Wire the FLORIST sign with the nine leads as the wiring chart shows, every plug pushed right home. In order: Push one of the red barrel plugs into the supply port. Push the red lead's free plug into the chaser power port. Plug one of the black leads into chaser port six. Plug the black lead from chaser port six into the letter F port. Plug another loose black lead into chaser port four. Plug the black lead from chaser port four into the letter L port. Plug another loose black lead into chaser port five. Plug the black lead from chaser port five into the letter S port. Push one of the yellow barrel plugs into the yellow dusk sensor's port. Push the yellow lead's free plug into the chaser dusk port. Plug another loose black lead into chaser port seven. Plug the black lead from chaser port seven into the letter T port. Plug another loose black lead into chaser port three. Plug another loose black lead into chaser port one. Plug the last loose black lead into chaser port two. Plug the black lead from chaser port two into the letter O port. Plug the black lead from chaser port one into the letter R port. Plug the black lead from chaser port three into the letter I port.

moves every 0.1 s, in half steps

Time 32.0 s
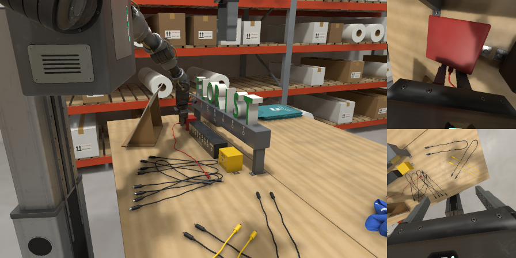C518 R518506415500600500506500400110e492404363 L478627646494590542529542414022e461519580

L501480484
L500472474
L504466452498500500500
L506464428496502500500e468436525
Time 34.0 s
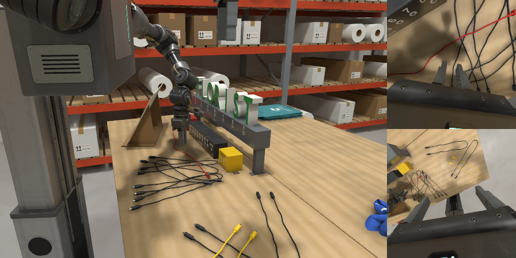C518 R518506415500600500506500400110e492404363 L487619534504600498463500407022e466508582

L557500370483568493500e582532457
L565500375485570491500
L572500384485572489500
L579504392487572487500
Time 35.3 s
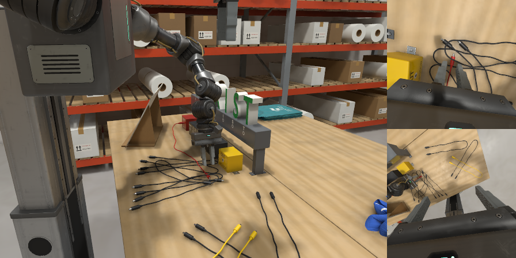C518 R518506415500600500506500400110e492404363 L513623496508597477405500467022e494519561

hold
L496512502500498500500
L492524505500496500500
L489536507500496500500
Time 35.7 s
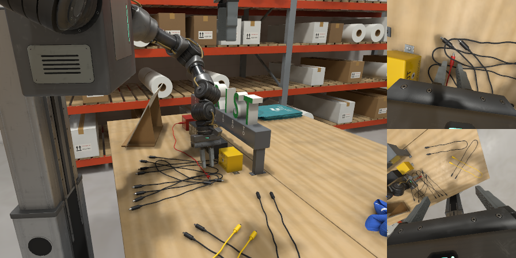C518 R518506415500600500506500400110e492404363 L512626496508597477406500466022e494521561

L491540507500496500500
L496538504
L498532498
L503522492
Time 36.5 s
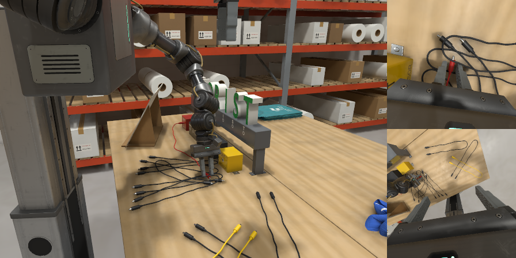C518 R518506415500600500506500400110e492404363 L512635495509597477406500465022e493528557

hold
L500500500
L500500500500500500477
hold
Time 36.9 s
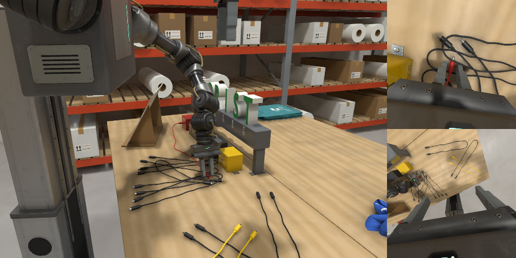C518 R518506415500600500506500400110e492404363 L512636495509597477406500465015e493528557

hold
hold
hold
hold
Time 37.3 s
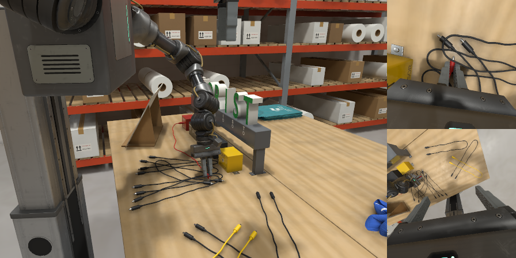C518 R518506415500600500506500400110e492404363 L512636495509597478406500465011e493528557

hold
hold
L498498502
L498494504
L497484510
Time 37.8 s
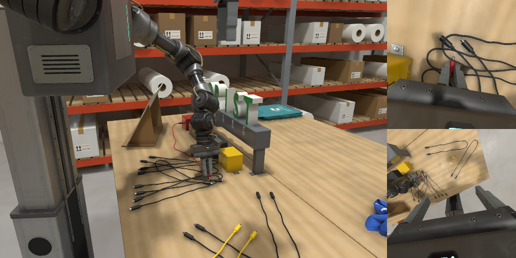C518 R518506415500600500506500400110e492404363 L512635495509597478406500465011e493527558

L495476514
L492460521e494466526
L488446529502498502500
L481438541504496502500
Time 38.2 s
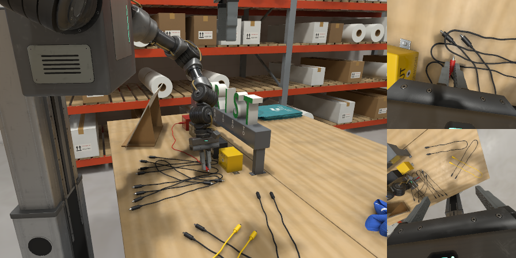C518 R518506415500600500506500400110e492404363 L510628499509597478407500464011e492521562

L471442556508492505500
L460454577513490507500
L448466596517486507500
L439478611521482508500e448460546
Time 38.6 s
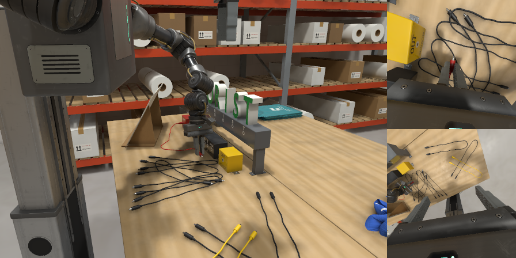C518 R518506415500600500506500400110e492404363 L503618513506599486409500458011e484513572

L438484617523480508500
L444486620521476508500
L454488621520470504500
L476490622516460499500
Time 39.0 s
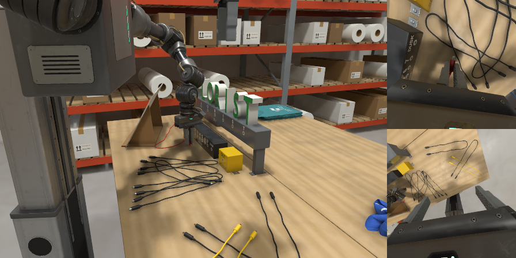C518 R518506415500600500506500400110e491404363 L492615537503600501418503444011e471506580

L496492622510450495500
L520492626505438490500e434466527
L534494623501430486500e446470520
L538494622499426484500
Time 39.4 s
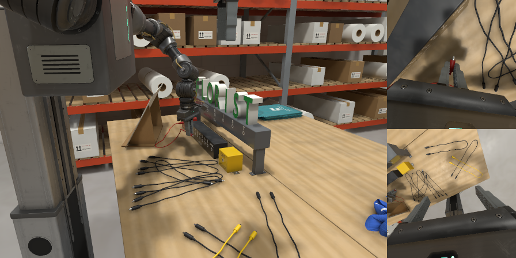C518 R518506415500600500506500400110e492404363 L494614561507600507447510416011e458500586

L530492621499426482500
L508488621503430482500
L484484617507436485500
L457482611513442485500
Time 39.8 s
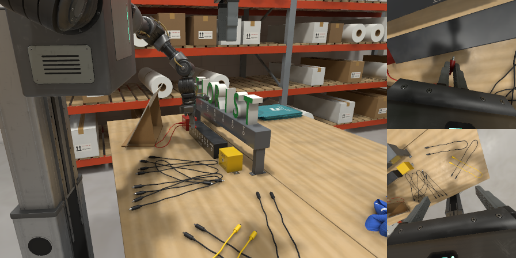C518 R518506415500600500506500400110e491404363 L497612582513598512488514402011e448496588

L439480605517448487500
L436484599517456489500
L446490590515466489500
L460500577511476493500
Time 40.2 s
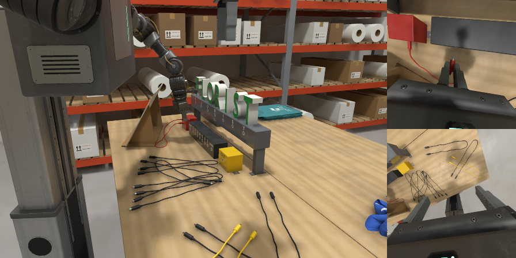C518 R518506415500600500506500400110e491404363 L485609605514595528525524406011e437493589

L477506560506486497500
L488508543502494498500
L496506526
L497502512
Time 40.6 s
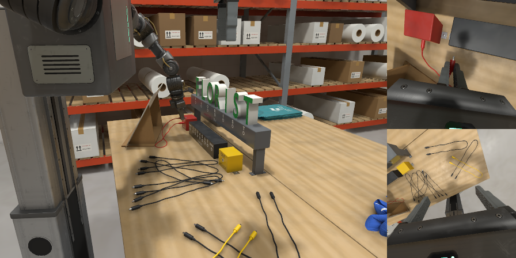C518 R518506415500600500506500400110e491404363 L482610615514594531532526409011e436493589

hold
hold
L500500498
hold
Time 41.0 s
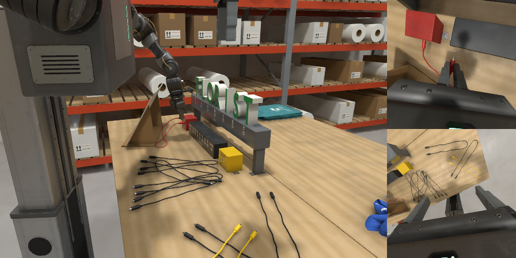C518 R518506415500600500506500400110e491404363 L481610615515594532531526409011e436493589

hold
L500508500
L502516498
L504532498
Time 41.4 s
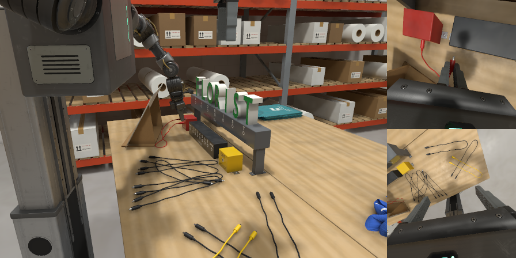C518 R518506415500600500506500400110e491404363 L482612615514594531531526409011e437494589

L506544499
L508552499e547530494
L510552499
L512544501
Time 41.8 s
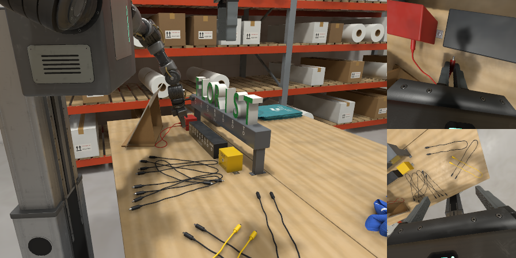C518 R518506415500600500506500400110e492404363 L483622615514594531531526409011e445499588

L510538501
L512524503
L514514503
L516504505
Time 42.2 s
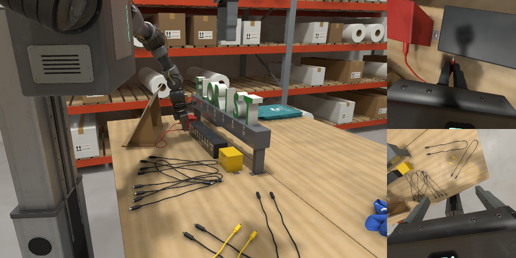C518 R518506415500600500506500400110e492404363 L486627616514594531531526409011e451504586

L518502503
L518500505
L520500506
L523500508
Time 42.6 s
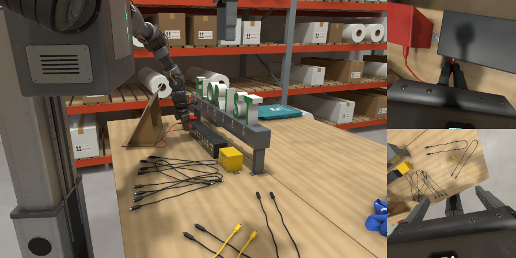C518 R517506415500600500506500400110e492404363 L487627616514594531531526409011e452505586

L527502508
L523504508
R506500502 L526504506
hold
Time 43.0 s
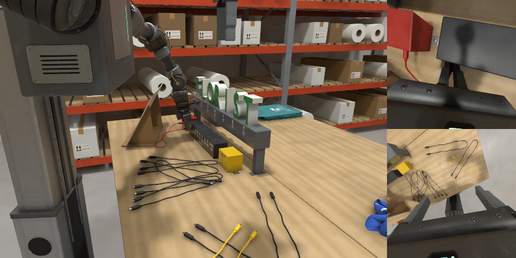C518 R517506415500600500506500400110e492404363 L489627617513594531531526409011e453505586

hold
hold
L516504503
hold
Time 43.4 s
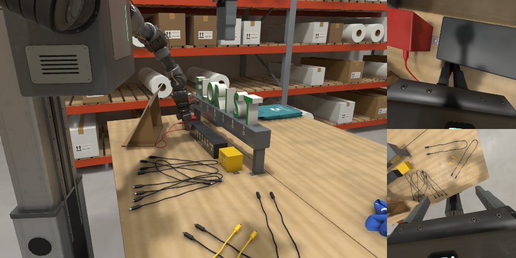C518 R517506415500600500506500400110e491404363 L489627617513594532531526409011e454505586

L514504503
L508504501
L504504498500502498512
hold
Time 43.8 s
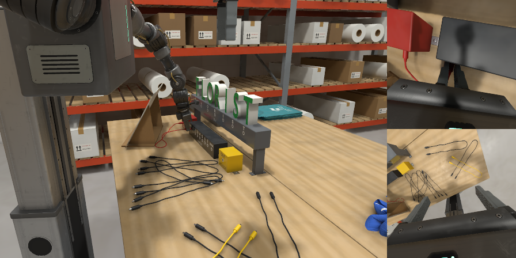C518 R518506415500600500506500400110e491404363 L489627617514594532531526409020e453505586

hold
hold
R498500500 L496496500
hold
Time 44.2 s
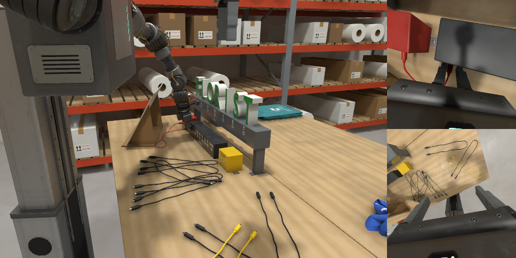C518 R518506415500600500506500400110e491404363 L489627617514594532531526408023e453505586

hold
hold
R502500498
L502500498
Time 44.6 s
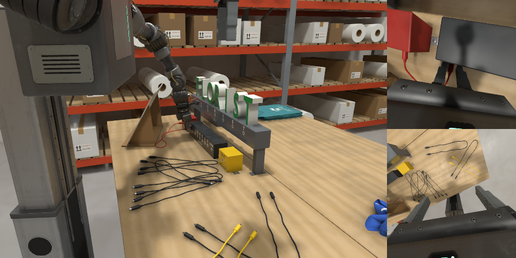C518 R518506415500600500506500400110e492404363 L489627617514594531531526408023e453505586

L500494496
L499486494
R498500500 L495470486
L492460473
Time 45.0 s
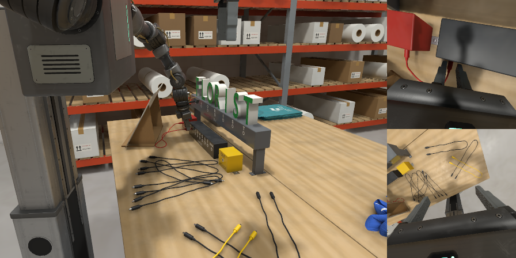C518 R518506415500600500506500400110e492404363 L489623615514594532531526408023e451503586

L488452453498502502500
L486452433496504504500
L482460408494506505500
L477472390493508509500
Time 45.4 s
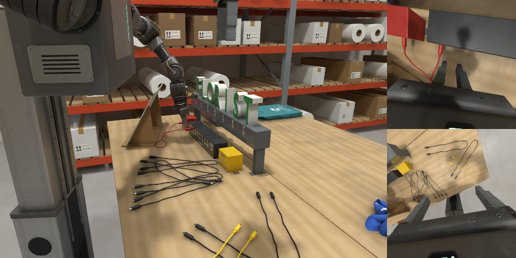C518 R518506415500600500506500400110e492404363 L485615600513595529527524407023e443496588

L474486375491512511500
L473496367487516513500
L471502363487516513500e532508497
L473502363487514513500e545518492
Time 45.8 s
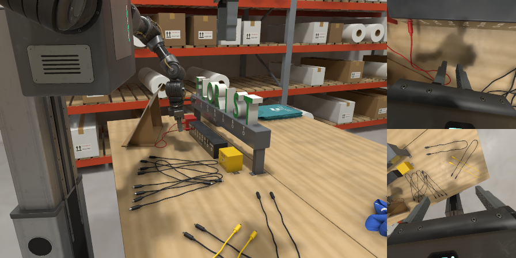C518 R518506415500600500506500400110e492404363 L480614574508598520516519403023e445497588

L473500363487514513500e553522490
L469502363485514515500
L471502365487516513500
L471502365487520513500
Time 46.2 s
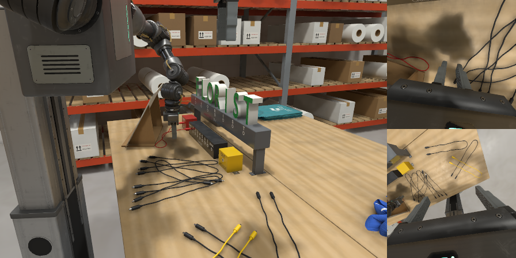C518 R518506415500600500506500400110e491404363 L475614548501599511505511401023e456502586

L471500365485532513500
L471500365485544513500e598548456
L471500367483560513500
L473500367483572513500
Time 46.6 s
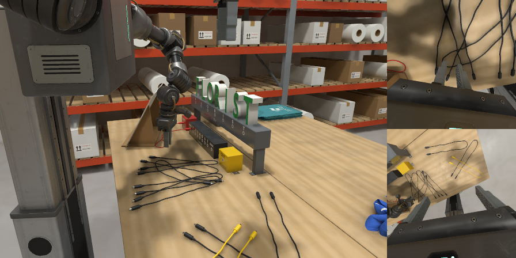C518 R518506415500600500506500400110e491404363 L469614521494600502471500404023e474512577

L473498369481578510500
L473498371479580508500
L473498369477584506500e591560395
L473500371478584504500e586558385
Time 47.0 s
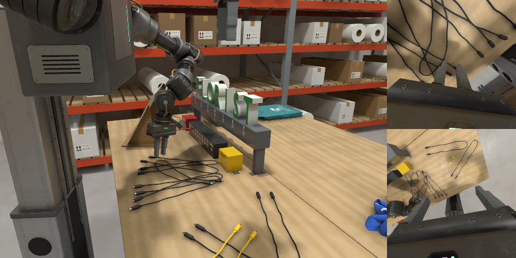C518 R518506415500600500506500400110e491404363 L464614495487599493425486436023e493525559

L472502375476584500500e572554382
L474502379474584498500
L475504388474584498500
L477506394474584496500
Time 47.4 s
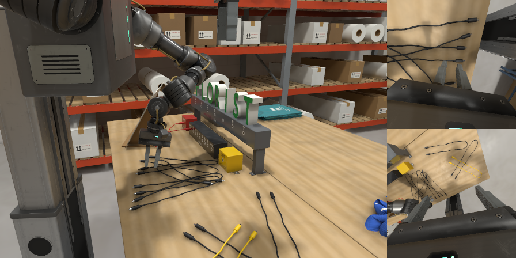C518 R518506415500600500506500400110e491404363 L459615472482597485402480491023e505535536

L478510402474582494500
L478512404473582492500
L481514410473578490500
L483518414473572490500e499528440
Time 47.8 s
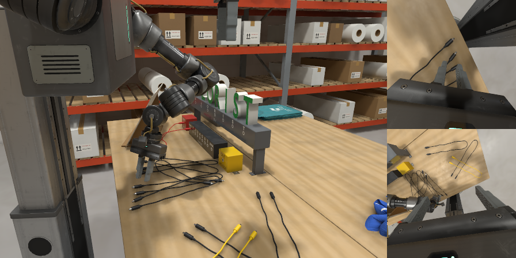C518 R518506415500600500506500400110e491404363 L455617453477595479412489547023e507542520

L486522427477560490500
L489524445481546492500
L493522467488528495500
L497518484494514498500
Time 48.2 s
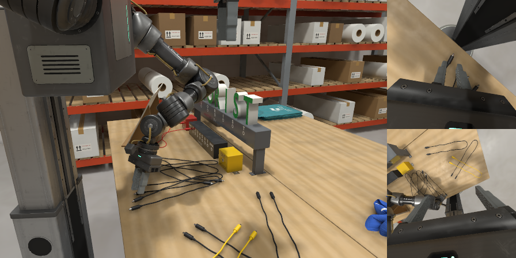C518 R518506415500600500506500400110e491404363 L453621444475594475428499569023e506547512

L500512494
hold
hold
hold
L498506500498500500504
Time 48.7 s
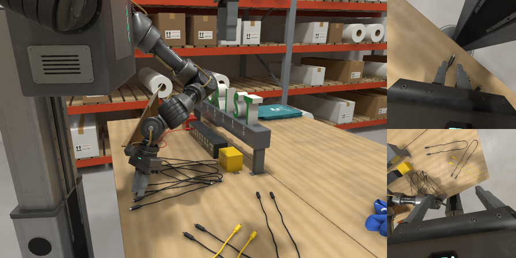C518 R518506415500600500506500400110e492404363 L453623443475593475429500571023e505548512

L496512500
L494524498500502500500
L494530496
L496536496500502500500
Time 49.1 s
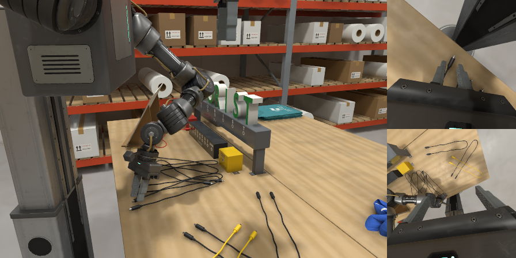C518 R518506415500600500506500400110e491404363 L452628442474593475430500571027e503550512

L496538498
L498534498
L498526498
L500518500
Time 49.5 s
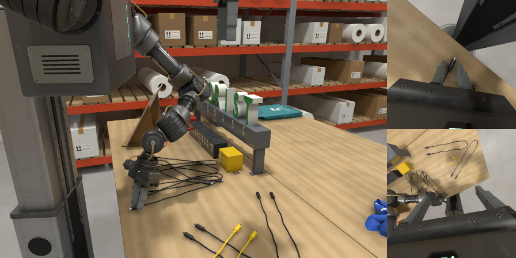C518 R518506415500600500506500400110e491404363 L452634442474593475430500572027e499554513

L500512500
hold
hold
hold
L500500500500502500473
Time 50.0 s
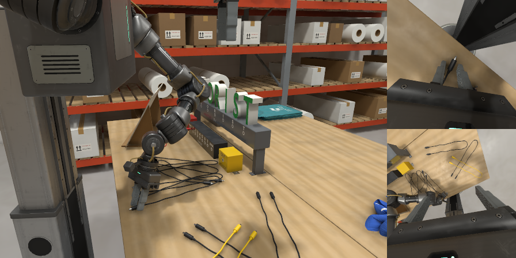C518 R518506415500600500506500400110e491404363 L452635442474593475430500572027e499554514

hold
hold
hold
hold
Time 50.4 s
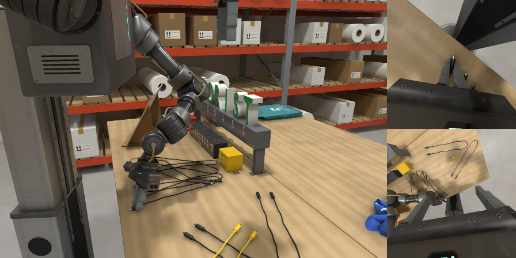C518 R518506415500600500506500400110e491404363 L452635442474593475431500572011e499554513

hold
hold
hold
hold
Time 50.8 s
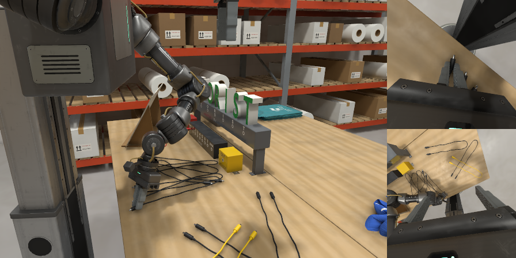C518 R518506415500600500506500400110e491404363 L452635442474593475431500572010e499554513

hold
hold
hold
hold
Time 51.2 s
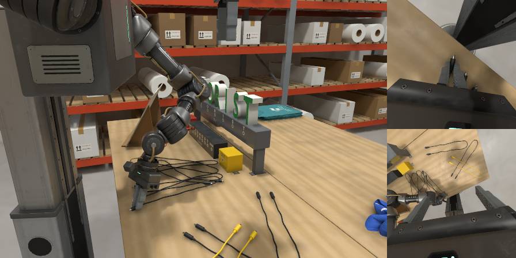C518 R518506415500600500506500400110e491404363 L452635442474593475431500572010e499554513

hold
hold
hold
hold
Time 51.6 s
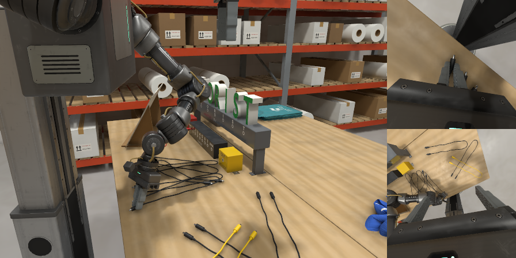C518 R518506415500600500506500400110e491404363 L452635442474593475431500572010e499554513

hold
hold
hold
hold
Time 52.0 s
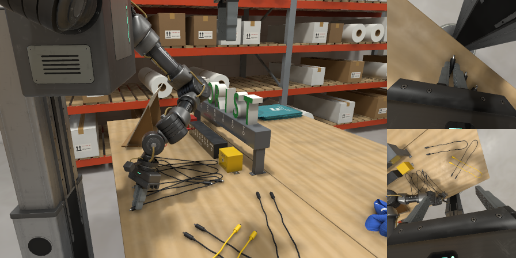C518 R518506415500600500506500400110e491404363 L452635442474593475431500572010e499554513

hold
L500492500
L500484500
L500468500
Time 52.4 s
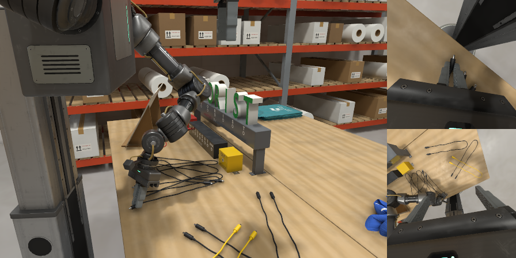C518 R518506415500600500506500400110e491404363 L452633442474593475431500572010e499554513

L500456502500498500500e523478494
L505444512502492500500e530468496
L508440529506484500500e532464505
L518446554514468501500e526464524
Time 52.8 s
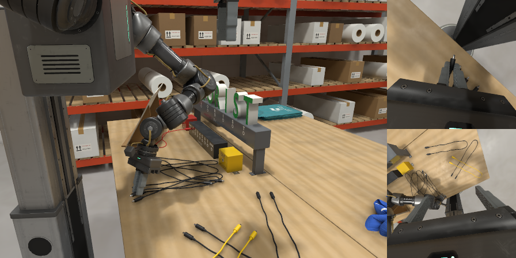C518 R518506415500600500506500400110e492404363 L453622446476594475425499567010e504548513

L526456576518454499500e518462546
L532472601522438500500e506460573
L536484617524428500500
L540490626524420498500
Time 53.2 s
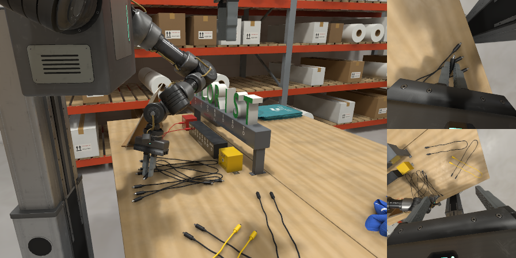C518 R518506415500600500506500400110e492404363 L459617466486597481404491528010e506540527

L540490626520420496500
L540488626519418494500
L540488624517418493500
L540488624513418491500
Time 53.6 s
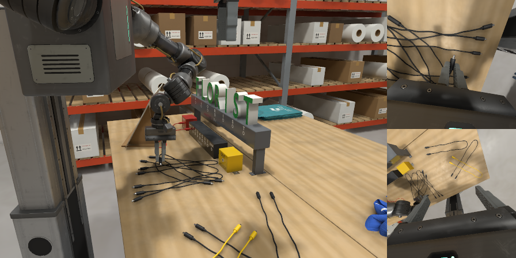C518 R518506415500600500506500400110e492404363 L468615491498599489404495472010e496531552

L540490624511418489500e399434626
L538490624509418487500e386432617
L540488624505418486500e375428604
L540486624501418484500e366426589
